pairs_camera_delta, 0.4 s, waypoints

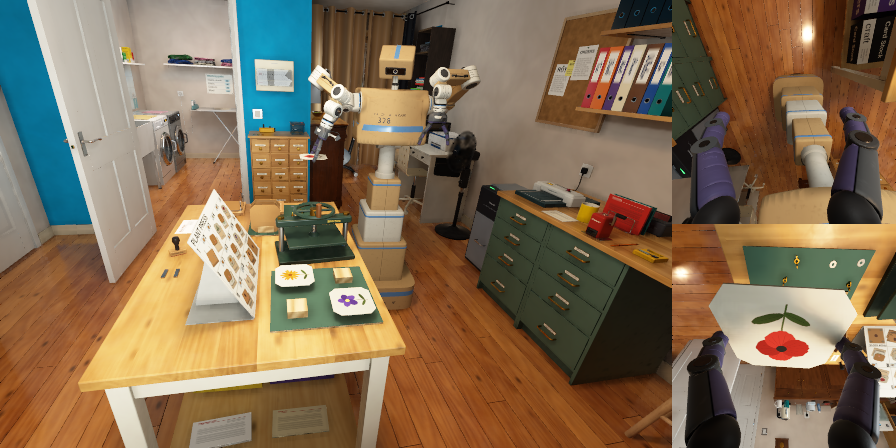R -109 -329 1570, -41 85 34, 13 42 -90, 125, tips 0 -74 146, 0 67 147. L 492 -411 1630, -4 91 42, -99 0 -11, 126, tips 0 75 146, 0 -74 147. Base. Camera 1464, 5 -91 -41

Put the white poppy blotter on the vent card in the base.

R: position x=+2 y=-2 z=-1 grip=-15 thumb thumb_x=+0 thumb_y=+12 thumb_z=+4 index index_x=+0 index_y=-18 index_z=+3 | L: position x=+2 y=+0 z=+0 rotation rx=-0.1 ry=+0.0 rz=+0.1 | base forward=-4 left=-24 turn_left=+0.1
